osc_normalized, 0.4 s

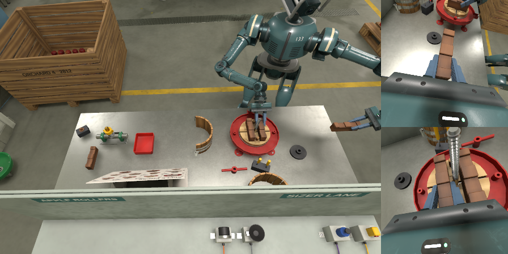R 599 10 115, 70 33 -63, 42 -91 -1, 30. L 480 440 182, 34 -75 -57, -91 -41 0, 30. Base. Camera 1348 -44 1116, -49 -26 -84, -40 91 -5

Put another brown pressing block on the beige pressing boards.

[0.000, 0.000, 0.000, -0.004, 0.002, 0.001, 0.19, 0.000, 0.000, 0.000, 0.000, 0.000, 0.000, 1.00, 0.000, 0.000, 0.000]
